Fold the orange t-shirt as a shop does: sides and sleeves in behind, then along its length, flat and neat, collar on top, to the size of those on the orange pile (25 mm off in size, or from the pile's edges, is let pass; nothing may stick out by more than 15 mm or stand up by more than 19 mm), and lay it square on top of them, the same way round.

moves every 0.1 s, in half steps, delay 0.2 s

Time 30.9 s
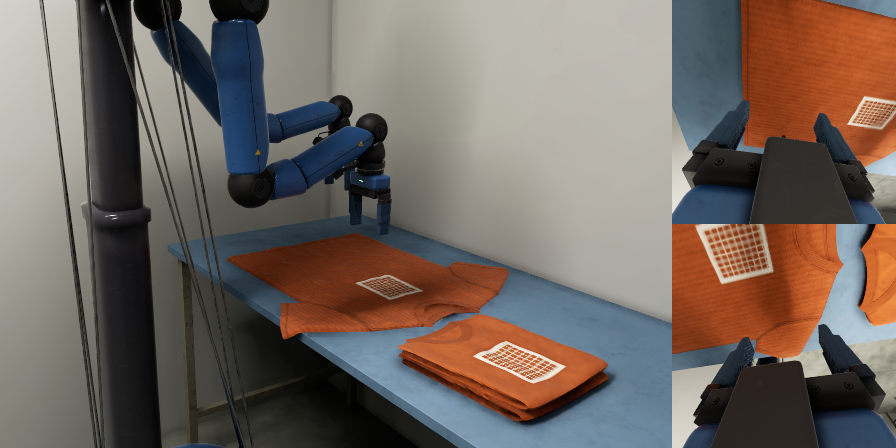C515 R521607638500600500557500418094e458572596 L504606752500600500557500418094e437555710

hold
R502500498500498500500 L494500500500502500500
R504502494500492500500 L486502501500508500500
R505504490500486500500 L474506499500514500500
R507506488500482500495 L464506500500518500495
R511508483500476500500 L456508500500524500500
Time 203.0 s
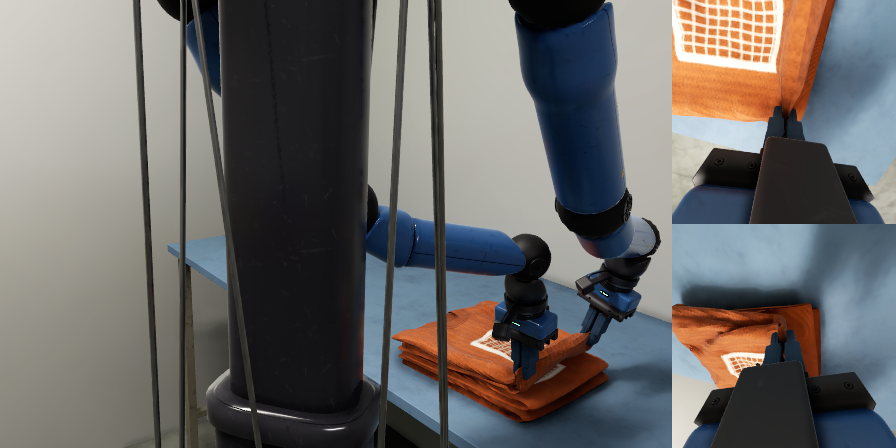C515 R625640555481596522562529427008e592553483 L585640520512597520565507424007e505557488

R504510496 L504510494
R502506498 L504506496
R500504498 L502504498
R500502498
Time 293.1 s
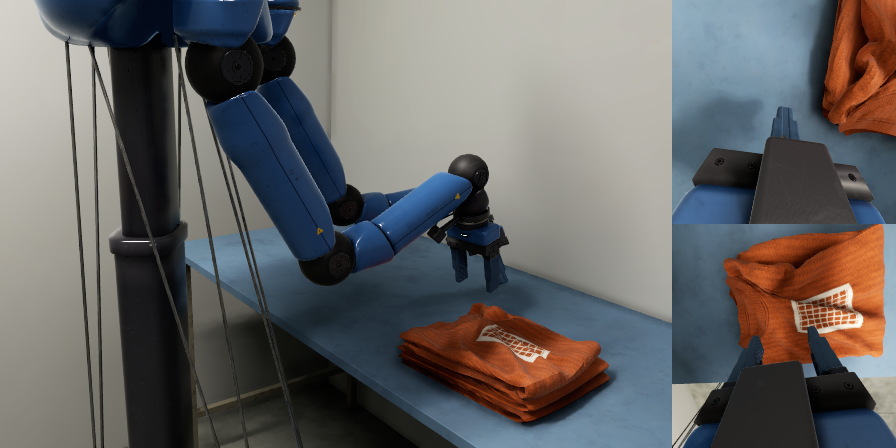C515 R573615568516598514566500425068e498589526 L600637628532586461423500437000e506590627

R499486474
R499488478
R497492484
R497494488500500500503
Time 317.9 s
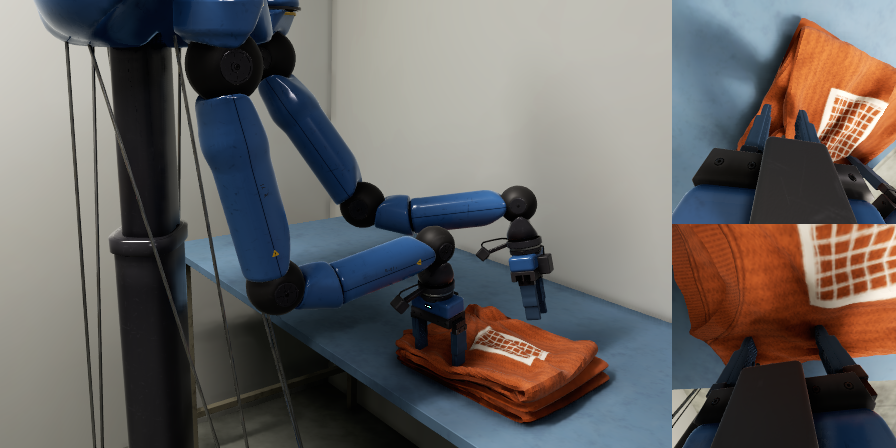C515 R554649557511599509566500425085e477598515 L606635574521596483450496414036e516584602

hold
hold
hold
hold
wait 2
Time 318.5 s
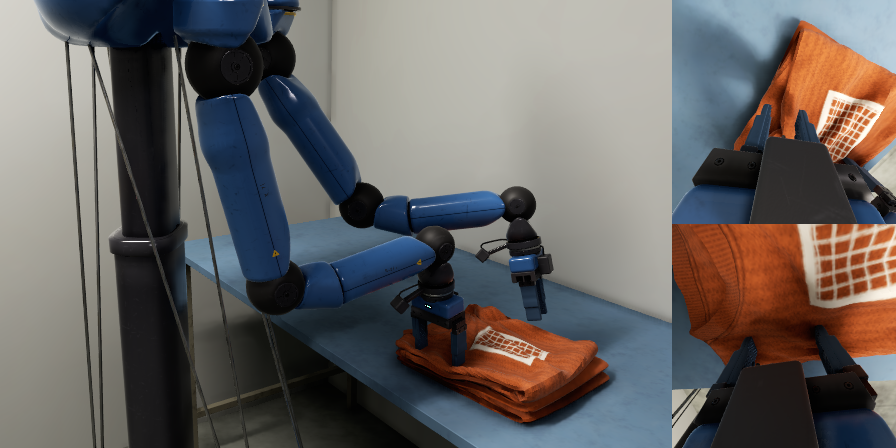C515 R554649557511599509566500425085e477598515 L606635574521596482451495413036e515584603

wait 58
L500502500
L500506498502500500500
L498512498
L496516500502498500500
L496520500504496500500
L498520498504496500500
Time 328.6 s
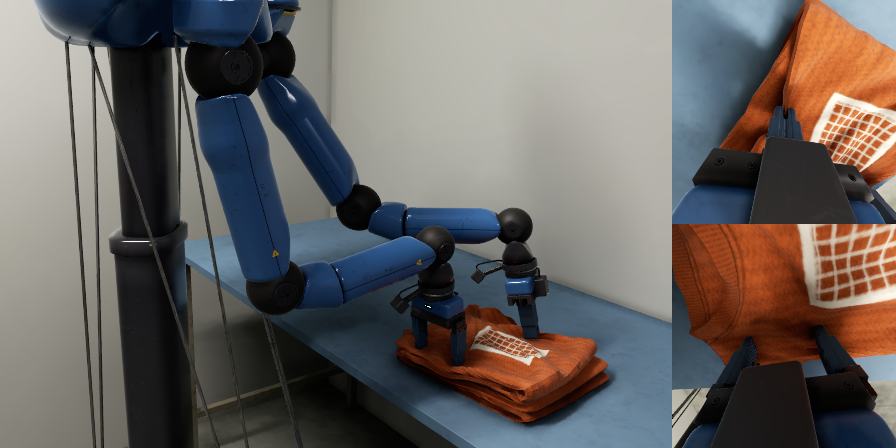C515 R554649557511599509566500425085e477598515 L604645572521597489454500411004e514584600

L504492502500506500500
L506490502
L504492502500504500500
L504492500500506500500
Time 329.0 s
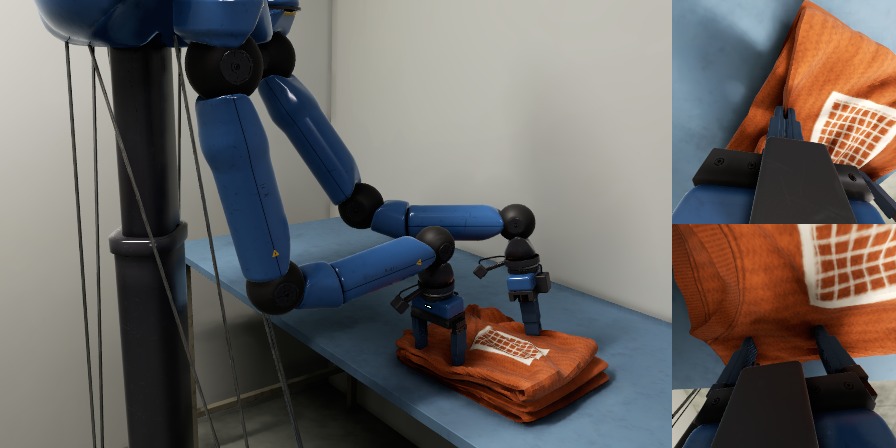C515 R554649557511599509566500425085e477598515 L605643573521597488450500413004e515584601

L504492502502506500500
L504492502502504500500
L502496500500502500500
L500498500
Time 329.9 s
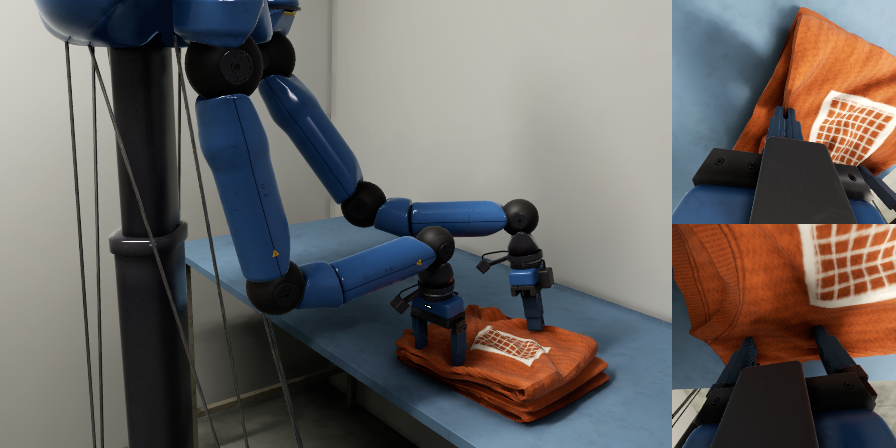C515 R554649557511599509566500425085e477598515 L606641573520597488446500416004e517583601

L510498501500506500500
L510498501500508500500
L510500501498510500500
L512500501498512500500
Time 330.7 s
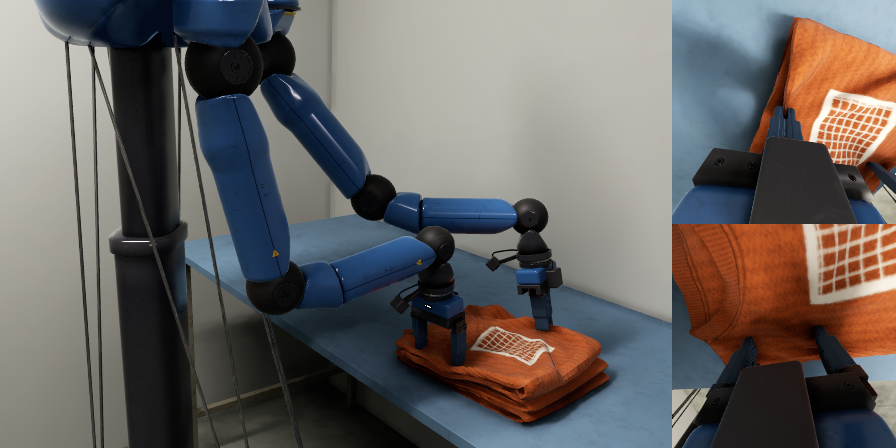C515 R554649557511599509566500425085e477598515 L611641574518597484435500424004e522579601

L512502501500512500500
L510502501500510500500
L508504500500510500500
L506504500500508500500
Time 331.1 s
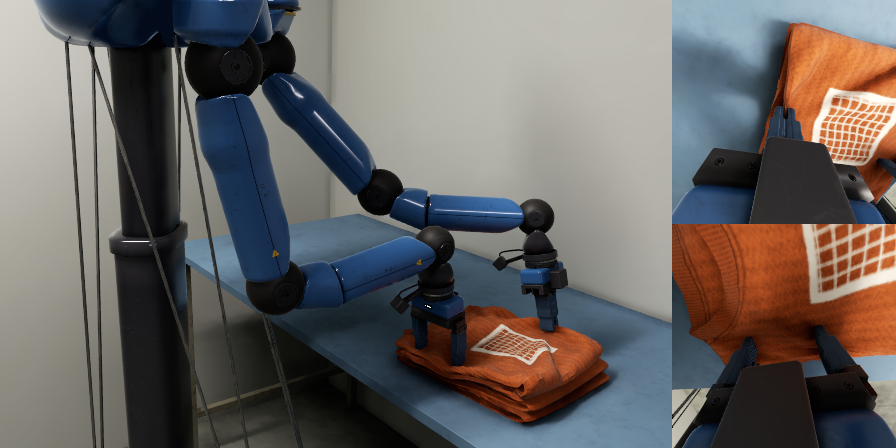C515 R554649557511599509566500425085e477598515 L613642574516597482428500431004e526576601

L504500500500506500500
L502500500
hold
hold
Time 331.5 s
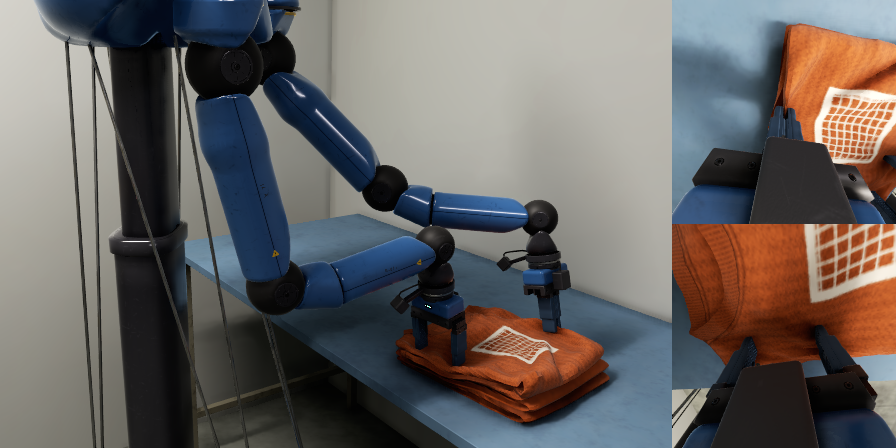C515 R554649557511599509566500425085e477598515 L614642574515597481425499434004e528574601

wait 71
L500500500
L498502498
L496504498500500498500
L496506496
L498508496
L498508498502500500500
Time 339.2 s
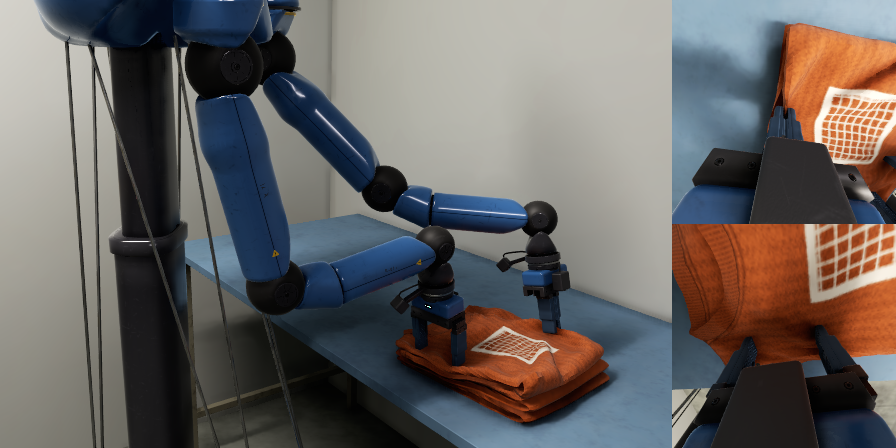C515 R554649557511599509566500425085e477598515 L613643573516597481425500434004e527575601

L498508498
L500510500500500500505
L504508504
L506504506500500500511
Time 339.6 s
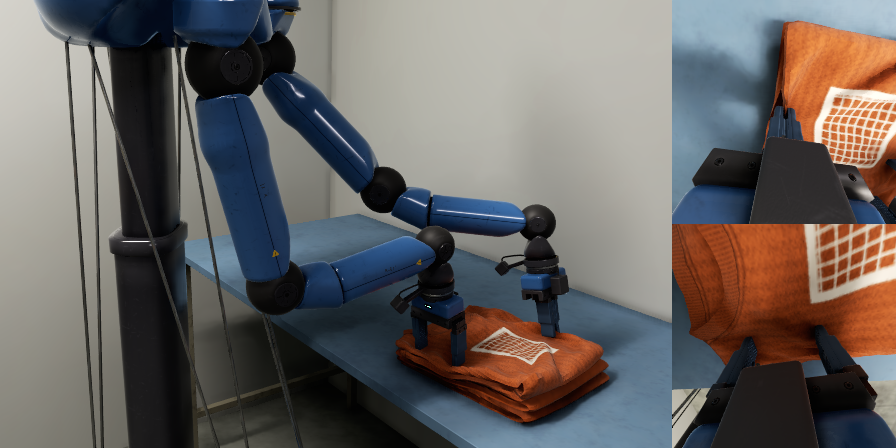C515 R554649557511599509566500425085e477598515 L613645573516597482425500434004e527575601

L506502508
L506502508500500500508
L508498508
L508498506500500500505
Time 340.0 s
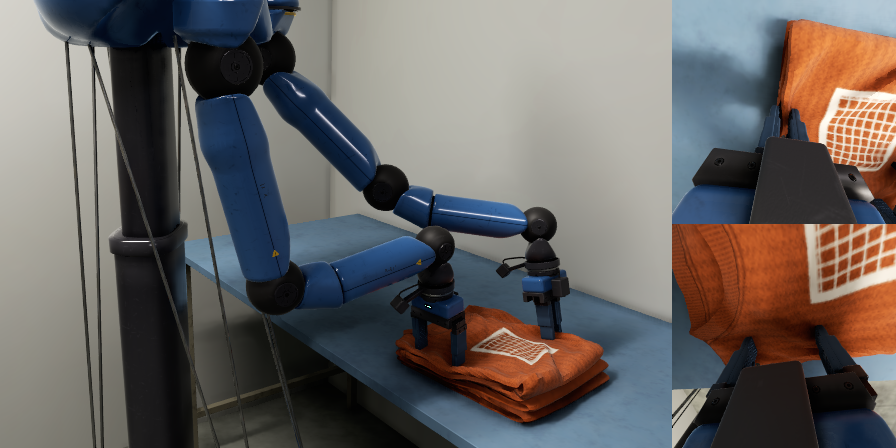C515 R554649557511599509566500425085e477598515 L614646574516597482425500434022e528573601

L508498506
L506498506
L504498504
L504498504
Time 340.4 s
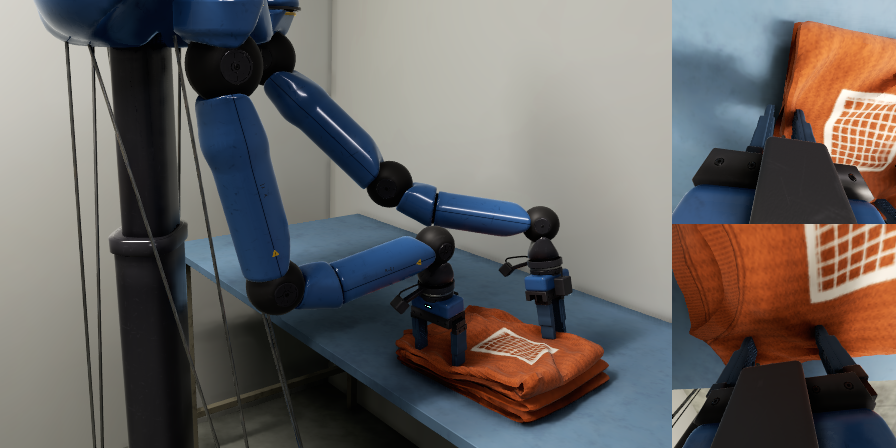C515 R554649557511599509566500425085e477598515 L616646576516597482425500434028e530572601

hold
L502498500500500500503
hold
hold
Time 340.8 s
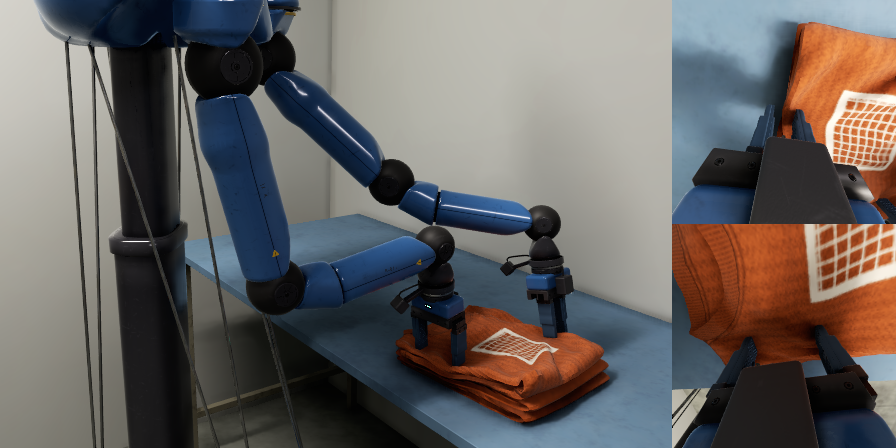C515 R554649557511599509566500425085e477598515 L617646576516597482425500434028e531571602

hold
hold
hold
R502494502 L498492500500500498500
R504486504500500502503 L498484502498500498506
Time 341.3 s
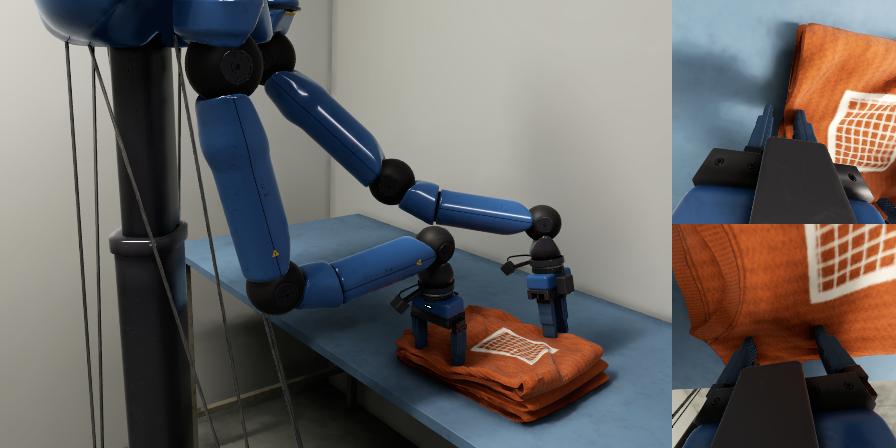C515 R554649557511599509566500425085e477598515 L617645576516597482425500434031e531571602

R504476504 L498476502498500498500
R502468502500500500504 L498470504498500498515
R502460498502500498500 L494464508496502496500
R504454494504498496500 L493458512494502494511
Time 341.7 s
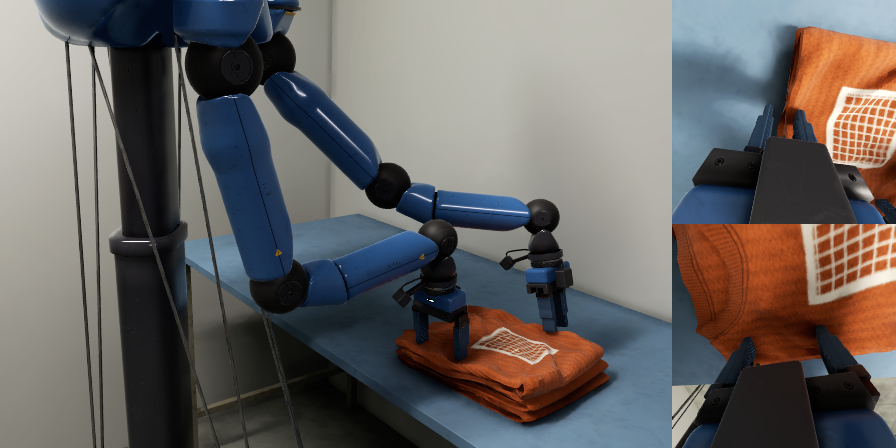C515 R555644558510599509566500425089e478597516 L617641577518596480425500434045e528574603

R507454486504498496500 L485462519494504494500
R513458477504500494500 L481468525494506496507
R515462471506502494500 L480472531494506496500
R514466467506500496503 L478474531494504496506
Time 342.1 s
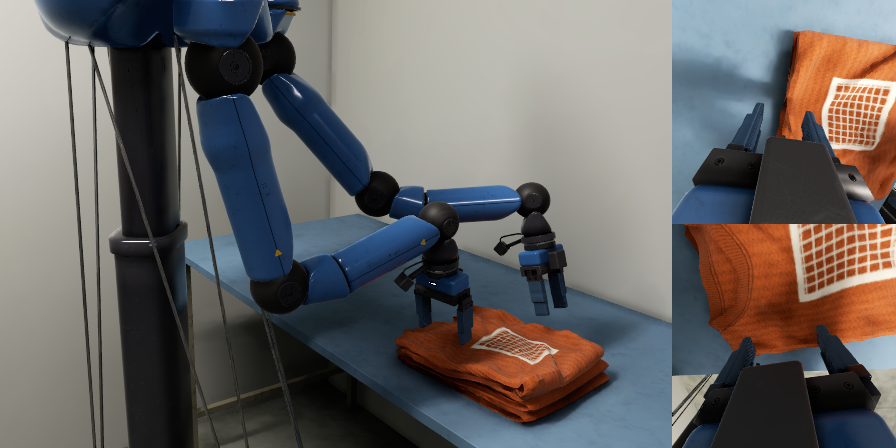C515 R557634555514598512566500425089e478597515 L614632581521595475423500437063e522579606

R514466467504500496500 L476476533496502496500
R516466467502500496504 L476476533496504496505
R516466465502500496500 L476476535496504498500
R514468467504500496505 L478478533496504498504
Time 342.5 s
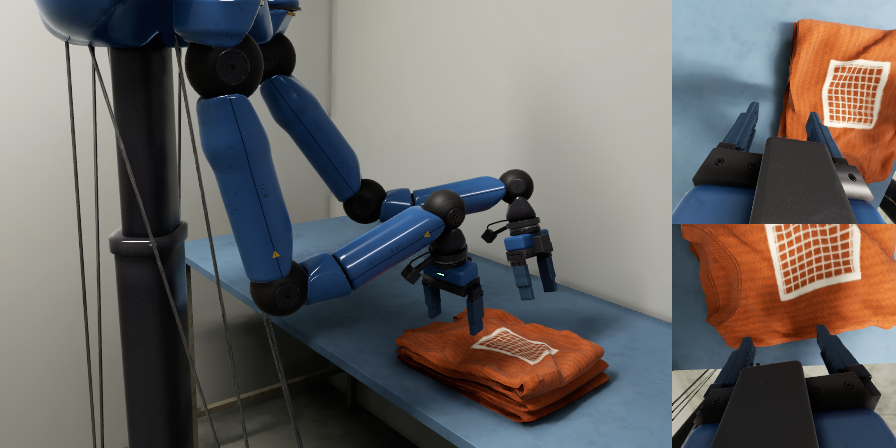C515 R560626548517597516566500425089e479597513 L608626588523593471421500439074e516584611

R513472471 L479480529
R511476475502500498500 L483484525498502498500
R509482482 L487488519498502498500
R505486486500500498500 L491490514
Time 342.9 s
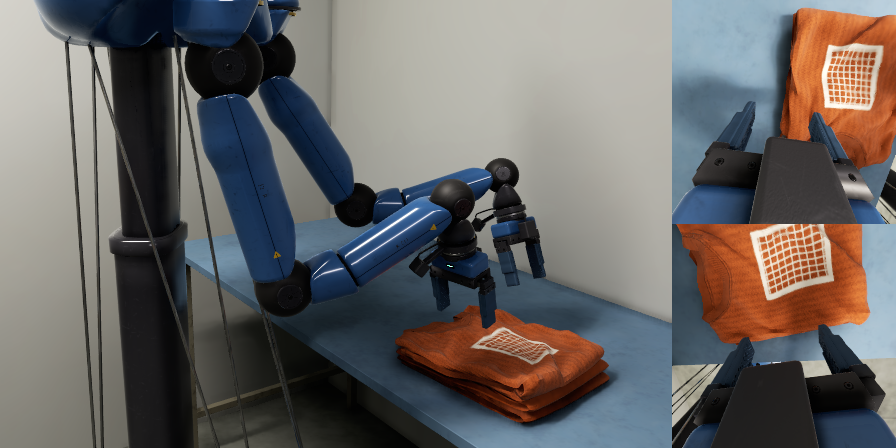C515 R563620541519596518566501425094e481597512 L604622595524592468420500441078e512587614

R504492492
L498498502500500500503
hold
hold
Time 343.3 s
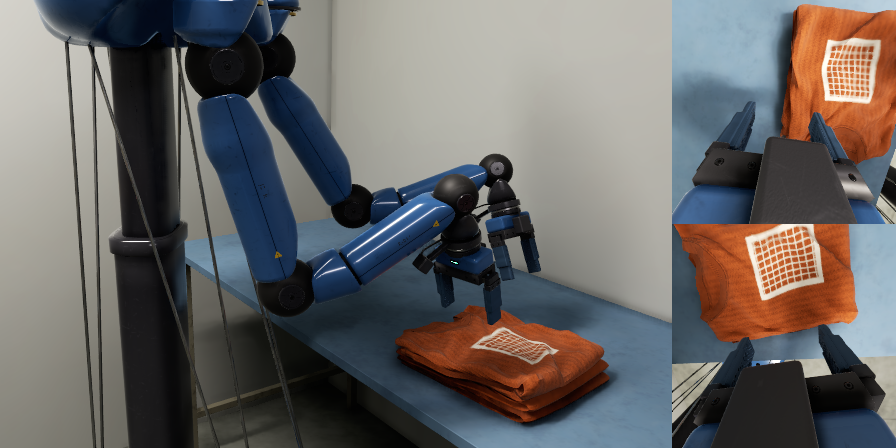C515 R564618539520596518566500425094e482597512 L603621597524592468419500441078e511588615

hold
hold
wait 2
B502497500
B507490500
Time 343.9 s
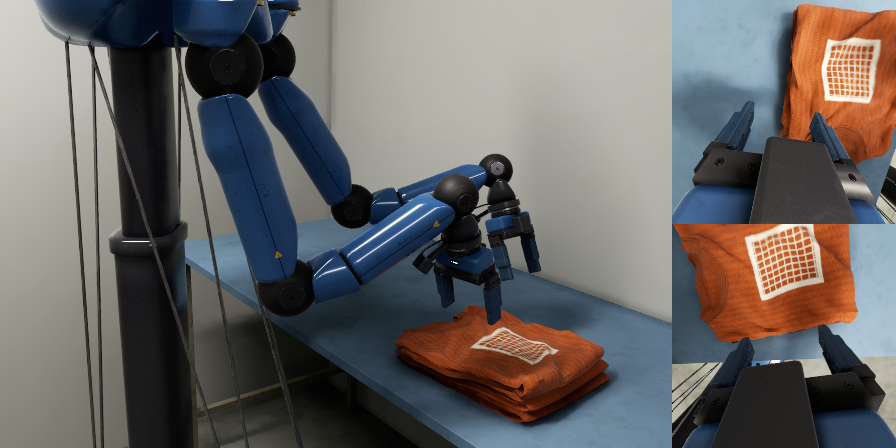C515 R564618539520596518566500425094e482597512 L603621597524592468419500441081e511588615

B514479500
L504502494500500500500 B521469501
B526462501
B529458501
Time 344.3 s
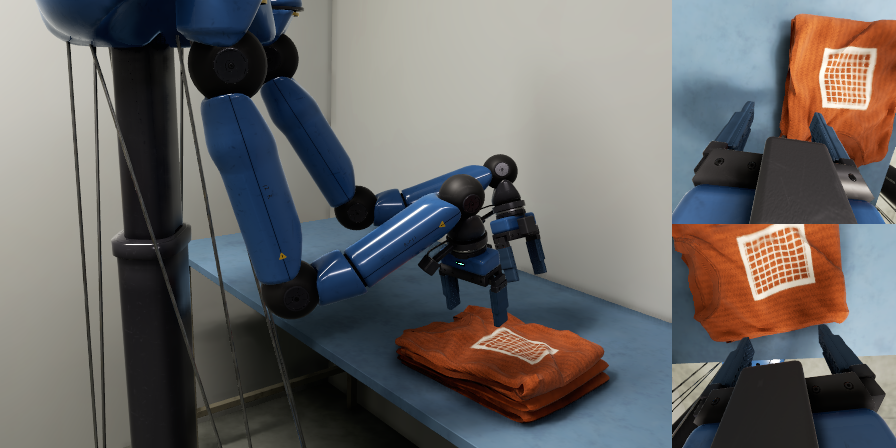C515 R568618532521596517566499425094e487597503 L607620590525591467419500441081e516588606

B530456500
B529457501
B526462501
B522469501
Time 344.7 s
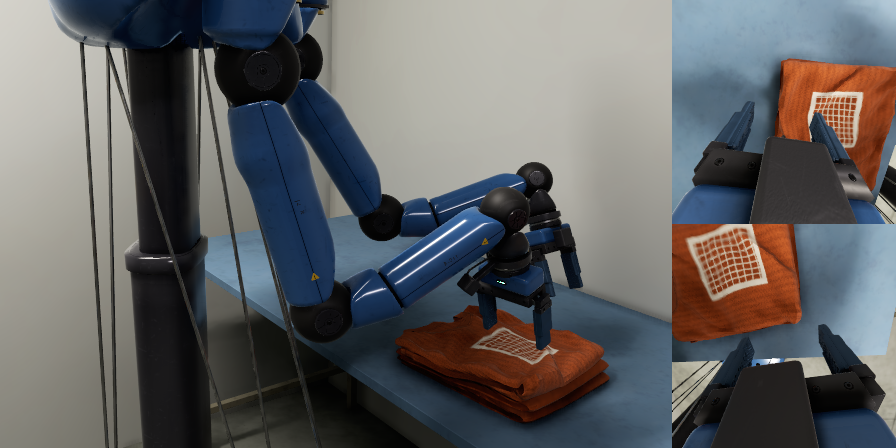C515 R581619510520596518566500425094e499597483 L620621568524591468420500441081e528588586

B516477500
R498498506500500500500 B509487500
R496496506
hold
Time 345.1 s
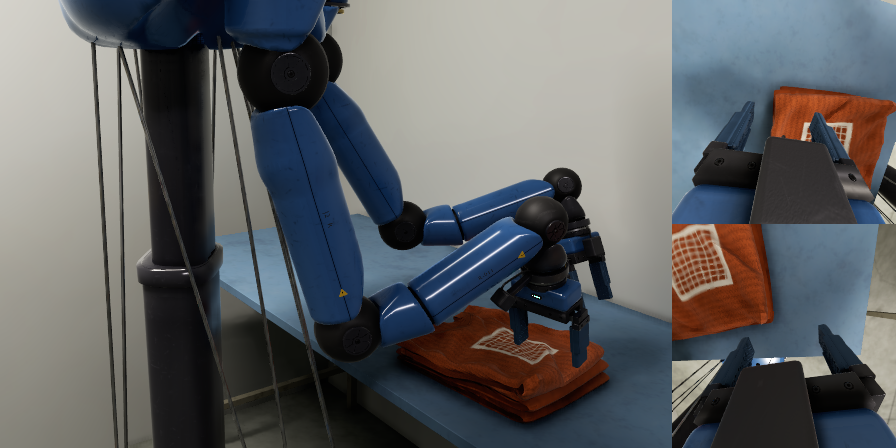C515 R589619499520596519566501425094e507597472 L627621557524592468420500440081e535588575

hold
hold
L502500496
hold
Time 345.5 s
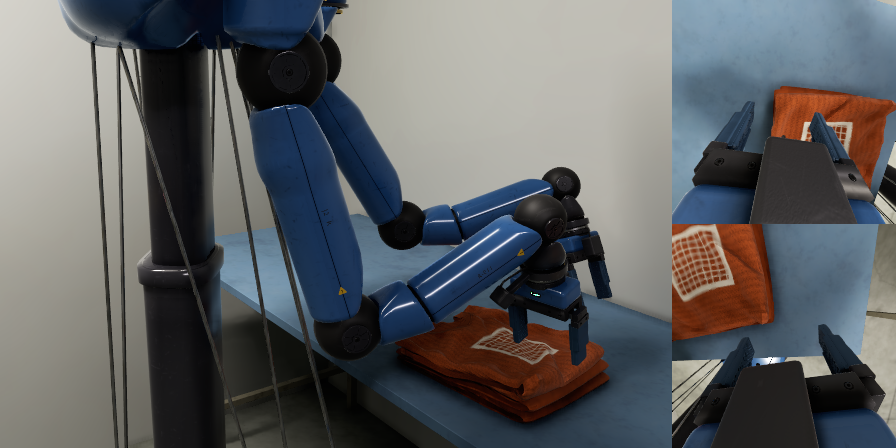C515 R587618501520596518566500425094e506597473 L626621559525591467420500440081e535588576

hold
hold
hold
hold
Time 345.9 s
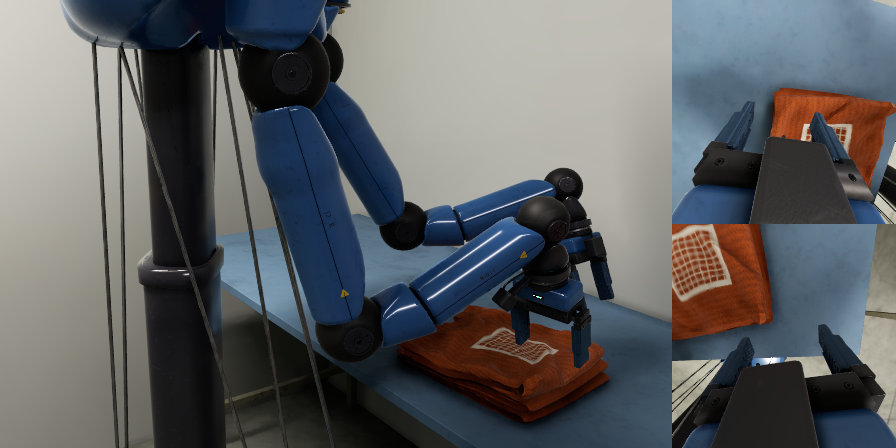C515 R588618500520596518566501425094e506597472 L627621557524591468420500440081e535588575

R500502506500500500495 L498502500502500500495
R501506512498500502485 L498504500502500502487
R501508518 L496506502504498504500
R501512526498500502469 L492510506506498506475
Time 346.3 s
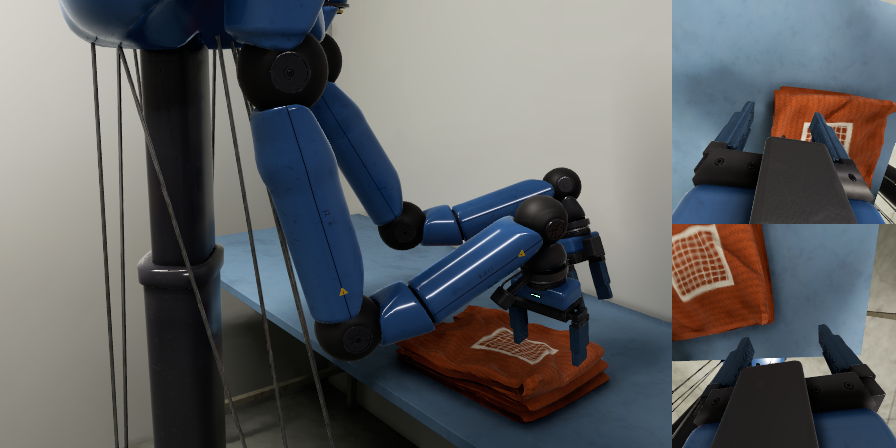C515 R588619501519596518566500425094e507597473 L626621558524592468420500440080e535588575

R500514532496500504500 L490512506506498506500
R500516536496500504471 L490514508508498506485
R500518538496500504500 L488516509508498508500
R498520536494500506474 L488518507510498507481
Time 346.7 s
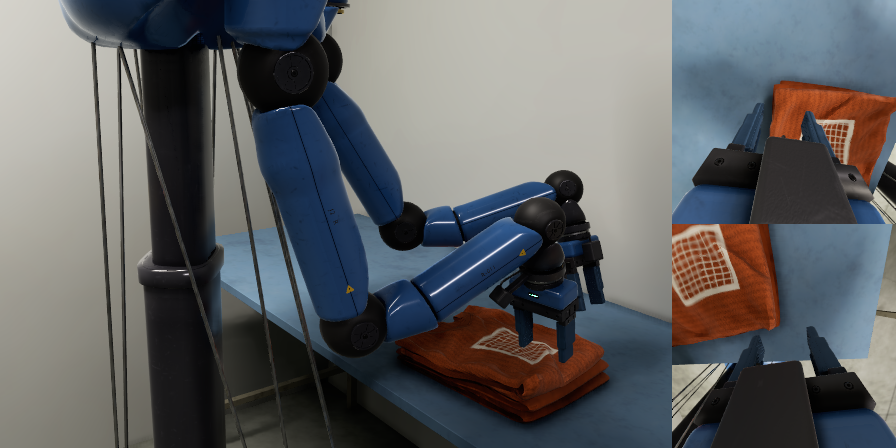C515 R588622508517597515566500425049e509596475 L625624559520594474421500439042e535588575

R496522534494500506500 L488520505512498509500
R494524530494500506482 L488522503512496509487
R491526528494498506500 L488524501510496509500
R487530525496500504494 L486528499510496509494
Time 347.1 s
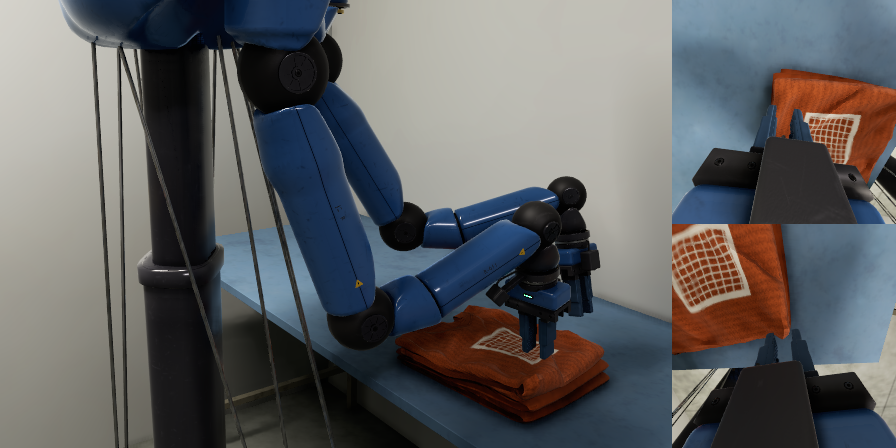C515 R588627516512599511566500425013e511595479 L622629561514597482422500437013e535587573

R487532521496500504500 L486530495510494507500
R487534519494500506495 L486534495510494507495
R493536512496500504500 L490538497508496508500
R496536504498500502500 L494540498506498506500
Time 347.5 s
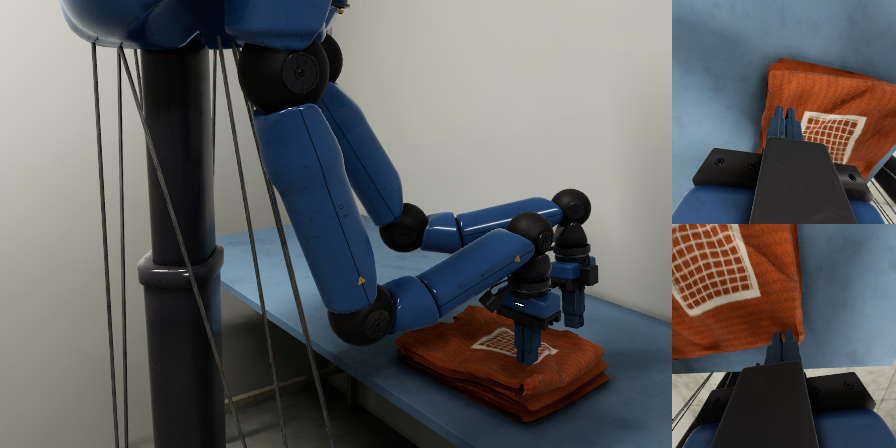C515 R585635521508599507566500425000e511594481 L619636560508599491425500434000e535588571

R500532498 L498536498504498504500
R502524494 L500530498
R502518492 L500522498502500500500
R502512494 L498516500
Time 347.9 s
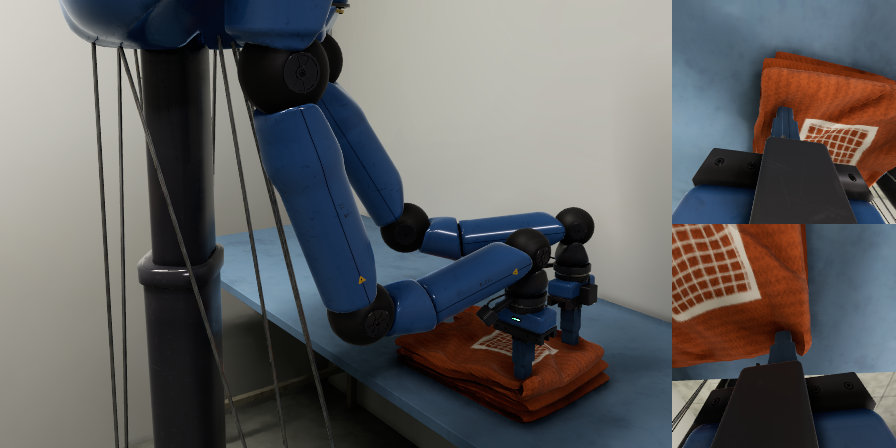C515 R585642521507600506566500425000e511595481 L618644559505600494426500433000e536587570

L500508500
hold
hold
R500500500
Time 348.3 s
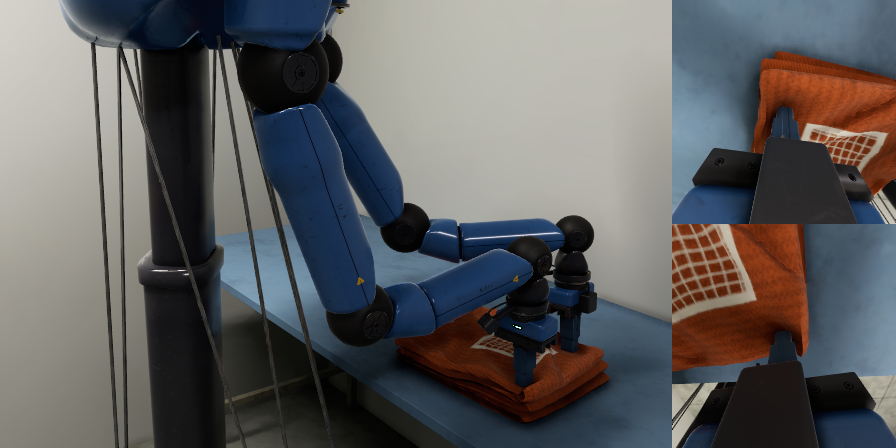C515 R585643520507600506566500425000e510595480 L618646559505600495425500433000e536587570

R500502500 L498502500
L498504500
L500504500
R500502500 L500504500
R500502498 L502506498
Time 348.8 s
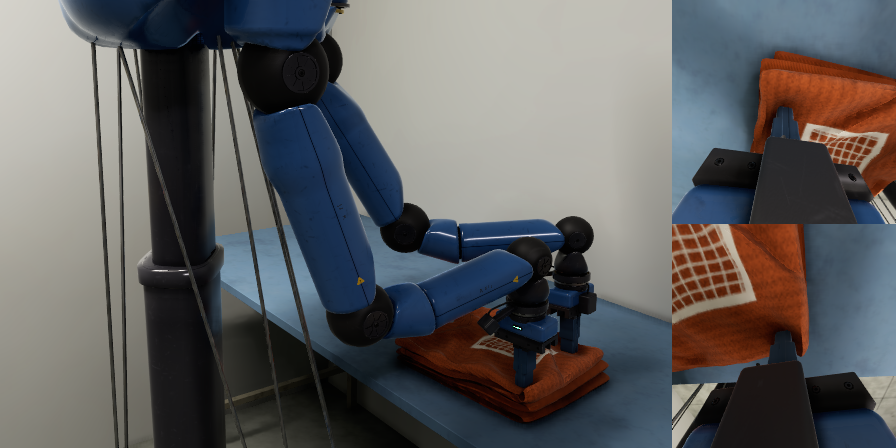C515 R585644520507600506566500425000e510595480 L618647559505600495425500433000e536587570

R502500494 L504506496
R502502494 L506504494
R502502494 L506506494
R502502494 L506504496
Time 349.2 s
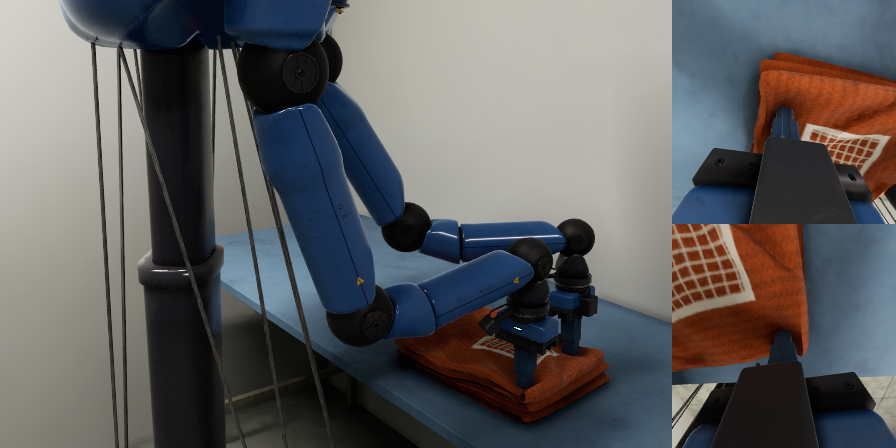C515 R585644519507600506567500425000e510595480 L619648559505600495425500433000e536587570

R504502494 L506502496
R504504494 L506502494
R502504494 L506502494
R502502494 L506502496
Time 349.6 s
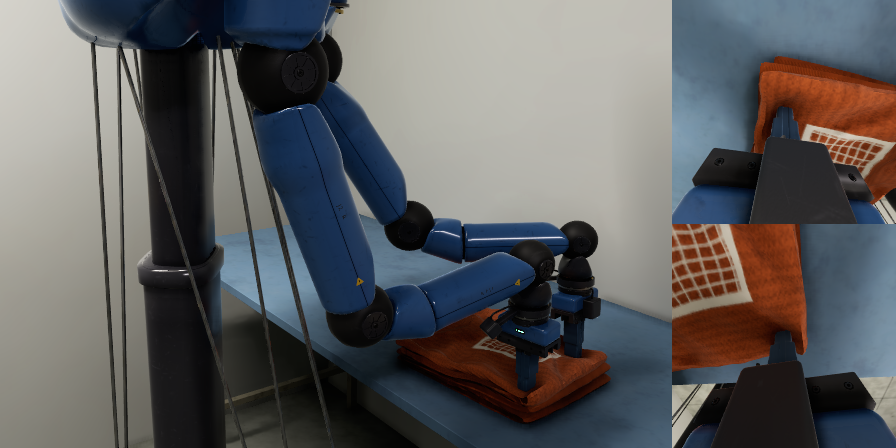C515 R586645518507600506566500425000e510595480 L620649558505600495425500433000e538586569

R504502494 L506502496
R504502494 L506502494
R502502494 L506504494
R502502494 L506502496
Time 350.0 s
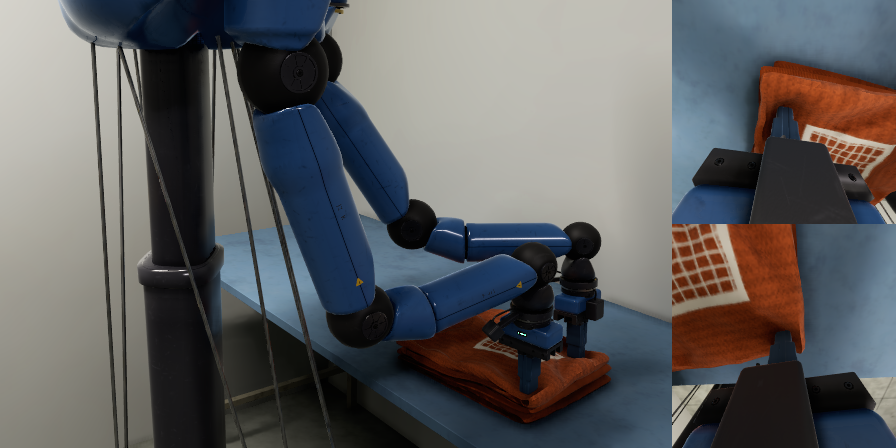C515 R586645517507600506566500425000e510595479 L621649557505600495425500433000e539585569

R502502496 L506502496
R502502496
hold
L502500500
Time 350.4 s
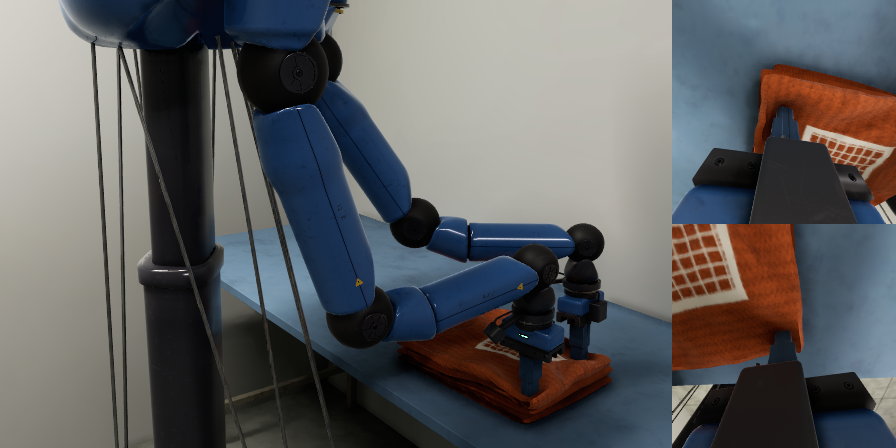C515 R587646516507600506567500425000e510595479 L622649556505600495425500433000e540584568

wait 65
R500502500
R502504498
R502506496
R502506496500500502500
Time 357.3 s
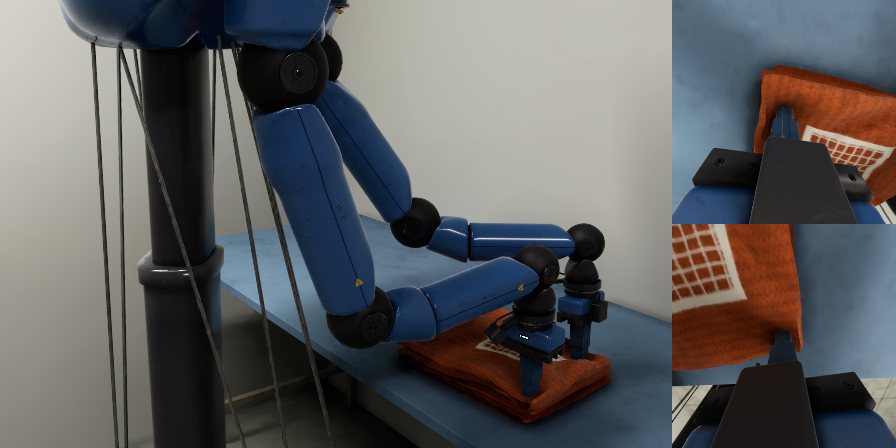C515 R587646515507600506566500425000e510595479 L622649556505600495425500433000e540584568

R500506498 L500500500500500502500
R502504498
R502504498
R502506496
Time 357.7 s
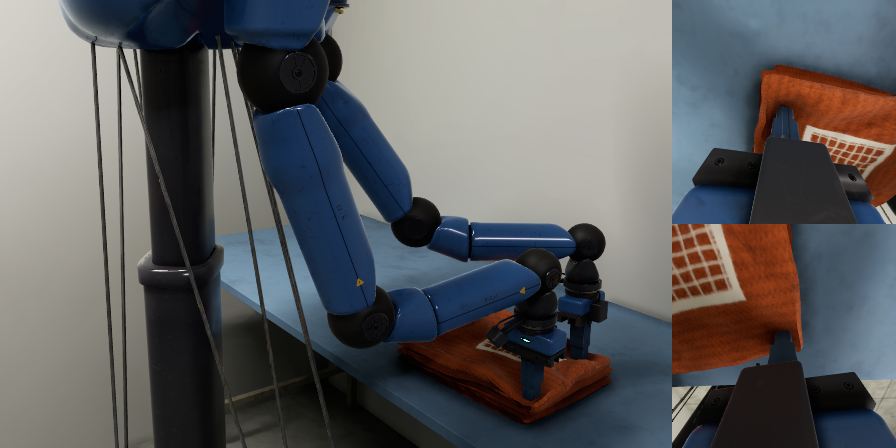C515 R587647515506600506566500425000e511595479 L622649556504600495425500433000e541584568

hold
R500506498
hold
hold
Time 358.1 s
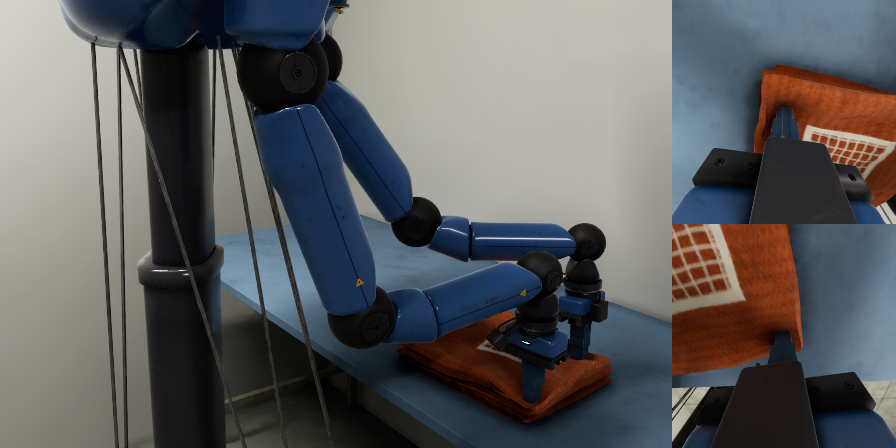C515 R587648514506600506566500425000e511595479 L622649556504600495425500433000e541584568

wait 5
R500492498 L502490498498500498500
R500482498500500498500 L500480500
R500470500 L500468502498500496500
R500460502500498498500 L498458502496500496500
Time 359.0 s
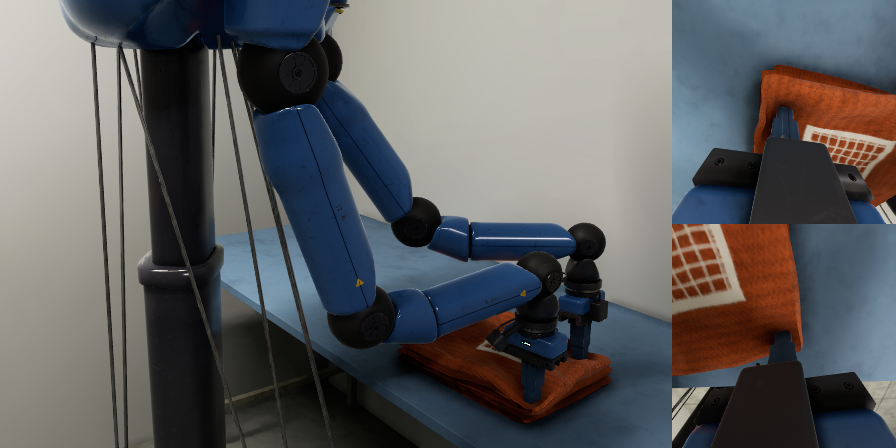C515 R587647514506600506566500425000e511595478 L622648556505600494425500433000e540584569

R498452506504498496500 L492450506494500494500
R497450510506500494500 L489446515490500491500
R491452516506500494500 L483446523490500491500
R489456521504500494500 L476452531490500493500
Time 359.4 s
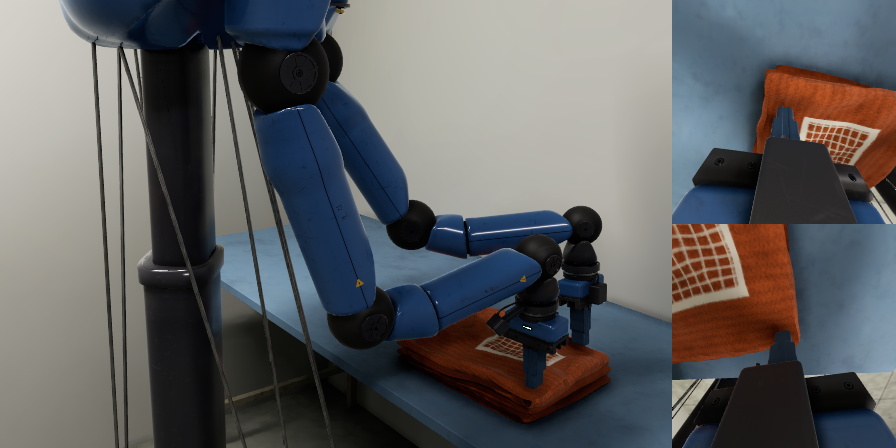C515 R587638515509599508567500426000e510595478 L621638557509599490425500433000e536587571

R487460523504500496500 L474458535492500492500
R487462525504500496500 L474460537492500492500
R487464525504500496500 L474460537492500494500
R487464525504500496500 L472460539494500496500
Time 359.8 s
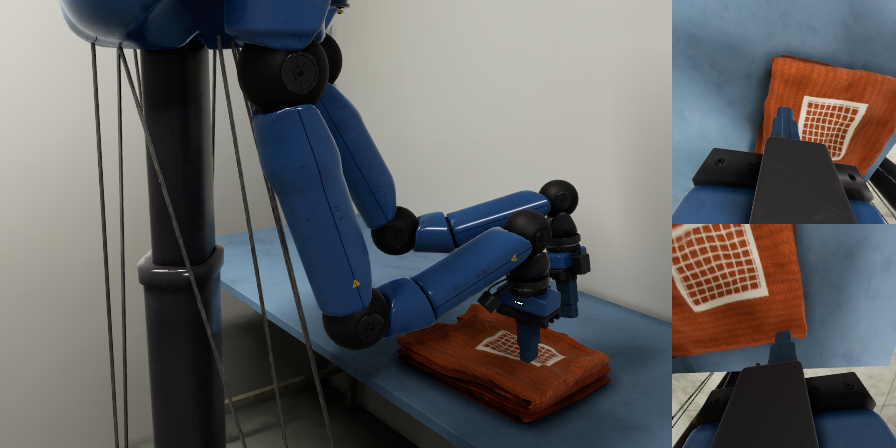C515 R585629520513598511567499426000e509595479 L616627564516597483426500433000e529591575

R485464525504500498500 L472460539494500494500
R487464525504500498500 L472462537494500494500
R487468523502500498500 L474466533496502496500
R489474519502500498500 L479472527496500498500
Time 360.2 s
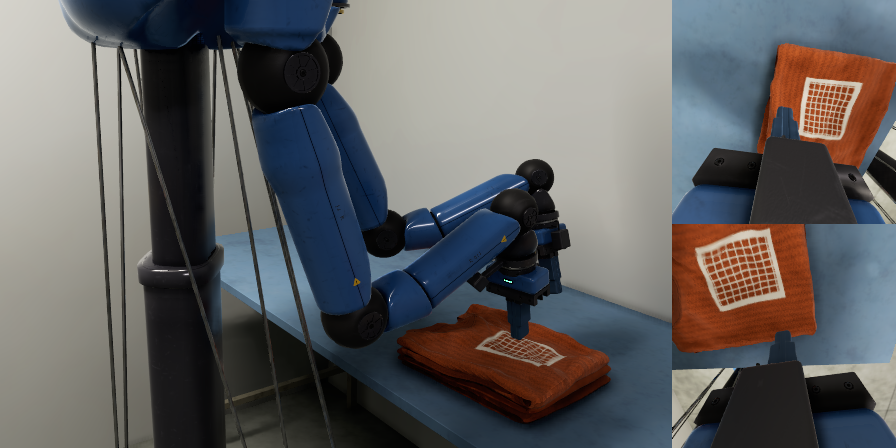C515 R582620525516598514567500426000e509595481 L610618573521595477426500433000e524593579

R493482512502500498500 L485480521496500498500
R496486508 L489486515
R498492504 L494492506
R498498502
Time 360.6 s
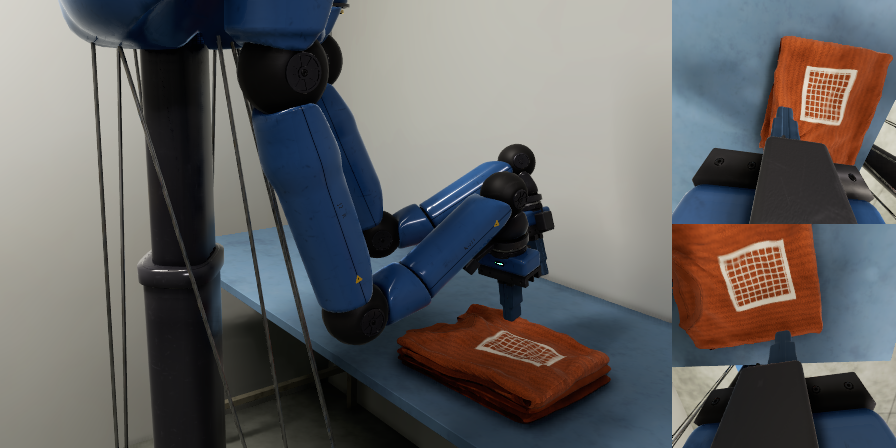C515 R580615529518597515567499426000e509595482 L606613579523594474425500434000e522593581

L500498500
hold
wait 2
R490500506 L499502512500500498500
R483498513 L497504524
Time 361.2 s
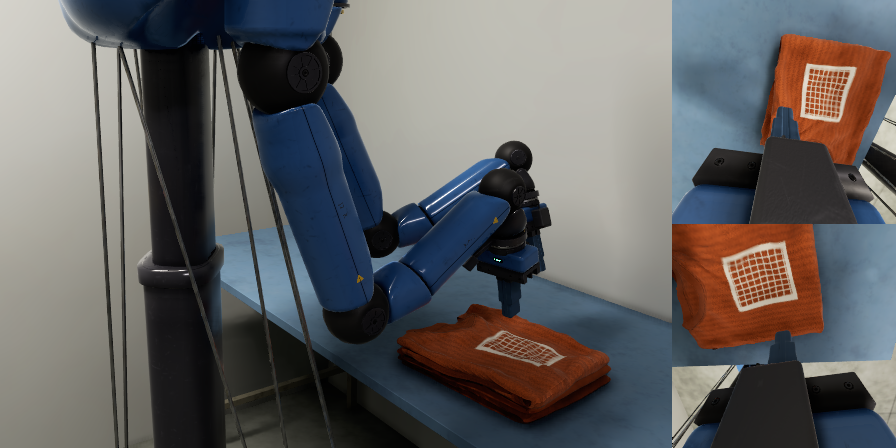C515 R579615529518597515567499426000e509595483 L605612579522594474425500434000e522593581

R479498517 L495504528498500498500
R477500519502500500500 L495502528
R477500517 L497504528
R479498517 L497504526498500498500
